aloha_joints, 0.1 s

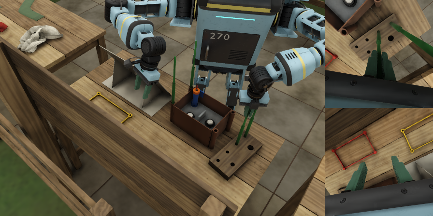R joints 124 56 -105 105 -96 91 -87, 495 -350 394, 21 -23 -95, -71 -70 1, 53. L joints 121 24 -118 103 103 -67 -103, 443 104 283, 0 1 -100, -9 100 1, 8. Torso joints 497. Base. Camera 1245 -132 1195, -64 -11 -76, -17 99 0
[2.113, 0.421, -2.066, 1.790, 1.799, -1.176, -1.805, 0.08, 2.157, 0.970, -1.829, 1.829, -1.677, 1.592, -1.521, 0.48, 0.497, 0.000, 0.000, 0.000]

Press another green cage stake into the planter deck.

[2.114, 0.421, -2.067, 1.790, 1.799, -1.178, -1.804, 0.00, 2.157, 0.970, -1.829, 1.830, -1.677, 1.592, -1.521, 0.48, 0.497, 0.000, 0.000, 0.000]
